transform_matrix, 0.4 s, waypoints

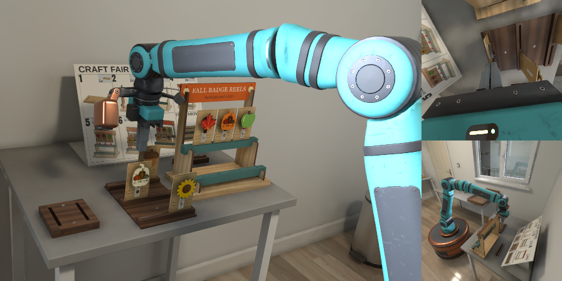R 711 452 118, 7 3 -100, -93 -37 -7, 1. Camera -310 552 518, 91 -25 -33, -22 -97 13
matrix: 0.372 -0.926 0.068 0.711 -0.928 -0.371 0.026 0.452 0.001 -0.073 -0.997 0.118; gripper: 0.001

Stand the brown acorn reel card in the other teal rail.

matrix: 0.372 -0.925 0.069 0.701 -0.928 -0.371 0.026 0.446 0.001 -0.074 -0.997 0.149; gripper: 0.000
